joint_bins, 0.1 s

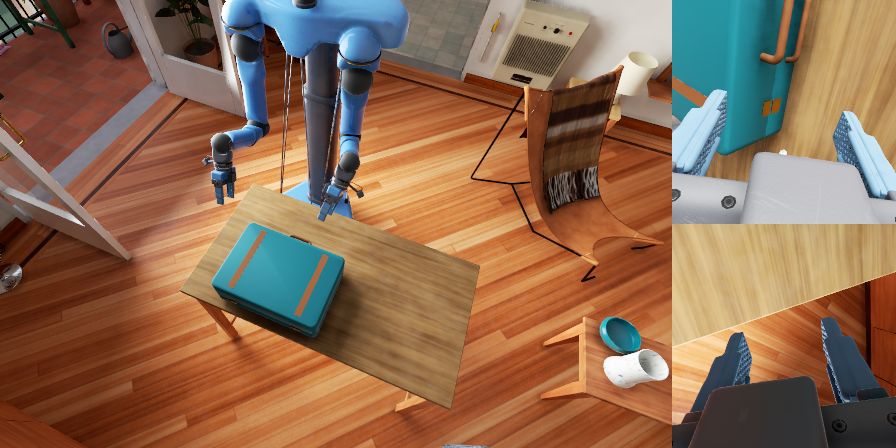R joints -6 -1 128 5 -98 -84, 491 -153 161, 47 14 -87, 88 0 47, 60. L joints 19 -20 143 20 -87 -106, 409 249 180, 64 -13 -76, -76 0 -65, 90. Torso joints 674. Base. Camera 1097 530 1310, -50 -17 -85, -39 92 4

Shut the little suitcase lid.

done
